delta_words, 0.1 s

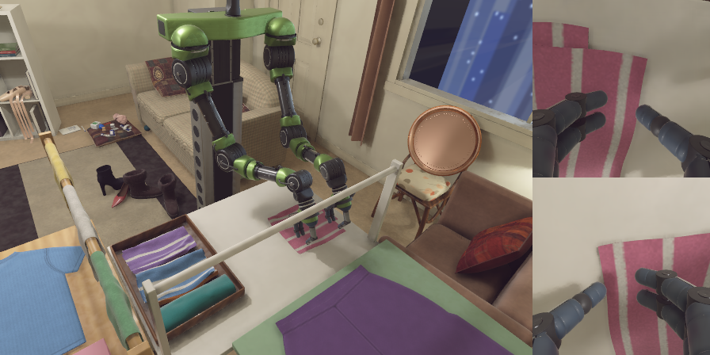R 192 946 903, 0 100 0, -53 0 85, 28, tips 0 -23 146, 12 22 147, -12 22 146. L 330 947 992, 0 100 0, 61 0 -79, 27, tips 0 23 145, 12 -22 147, -12 -22 146. Base. Camera 1004, 3 59 80, 100 -5 0

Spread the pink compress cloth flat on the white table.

R right 1 down 13 away 3 tipleft 1t500501500i500500500m500500500 L right 2 down 13 away 3 tipaway 1 open 1i500501500m500500500
